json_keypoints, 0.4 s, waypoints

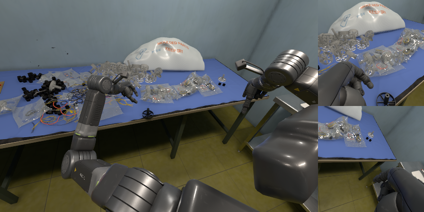R 551 27 297, 0 0 -100, 100 0 0, 72, tips 15 -12 123, 15 106 124, 6 43 74, -10 40 67, -22 39 60. L 479 503 167, 31 -51 -80, -88 -47 -3, 24, tips 15 -19 124, 15 -71 125, 6 -43 73, -10 -40 66, -21 -39 59. Camera -17 167 633, 70 28 -65, 44 -89 9
{"right": {"points": [551.4, 27.2, 417.3, 505.3, 26.9, 297.4, 597.0, 27.0, 297.2], "thumb": [15.1, -12.3, 123.0], "index": [15.3, 105.5, 123.8], "middle": [6.0, 43.3, 74.0], "ring": [-9.7, 39.8, 66.7], "little": [-21.6, 39.2, 59.7]}, "left": {"points": [442.7, 564.3, 263.2, 460.2, 492.5, 166.1, 498.7, 513.1, 167.6], "thumb": [15.3, -18.7, 124.0], "index": [15.4, -71.5, 124.9], "middle": [6.1, -43.3, 73.3], "ring": [-9.7, -40.2, 65.6], "little": [-21.0, -39.3, 59.1]}}

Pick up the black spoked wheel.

{"right": {"points": [551.4, 27.1, 417.2, 505.5, 26.9, 297.3, 596.9, 27.0, 297.1], "thumb": [14.9, -12.0, 123.1], "index": [15.6, 105.6, 124.2], "middle": [6.0, 43.3, 73.9], "ring": [-9.8, 39.8, 66.5], "little": [-21.5, 39.3, 59.6]}, "left": {"points": [463.1, 565.1, 174.5, 493.5, 483.3, 89.2, 529.6, 508.6, 89.2], "thumb": [15.2, -20.0, 124.5], "index": [15.4, -74.5, 124.8], "middle": [6.8, -43.4, 74.0], "ring": [-9.8, -41.0, 66.0], "little": [-20.6, -39.2, 59.7]}}
